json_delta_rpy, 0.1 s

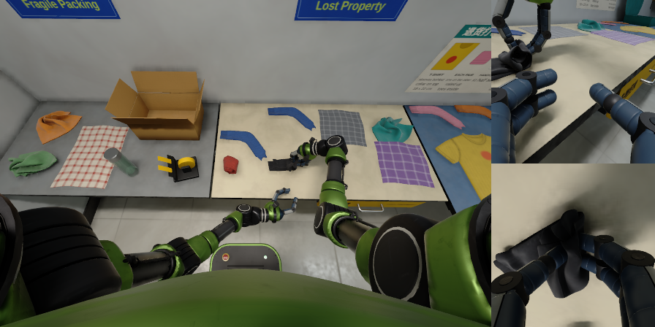R 573 -260 835, 8 22 -97, -35 -91 -23, 7, tips 0 -13 146, 12 11 148, -12 12 147. L 384 -208 849, 65 -75 -9, -75 -66 0, 32, tips 0 25 145, 12 -24 146, -12 -24 147. Base. Head 0 62. Camera 97 -1 1712, 47 0 -88, 0 -100 0

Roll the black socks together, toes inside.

{"right": {"position": {"x": 0.5, "y": 0.5, "z": 0.0}, "rotation": {"roll": -0.9, "pitch": -0.1, "yaw": 0.6}, "grip": 0.00, "thumb": {"thumb_x": 0.0, "thumb_y": 1.9, "thumb_z": 0.4}, "index": {"index_x": 0.0, "index_y": -1.7, "index_z": 0.4}, "middle": {"middle_x": 0.0, "middle_y": -1.8, "middle_z": 0.3}}, "left": {"grip": 0.26}}
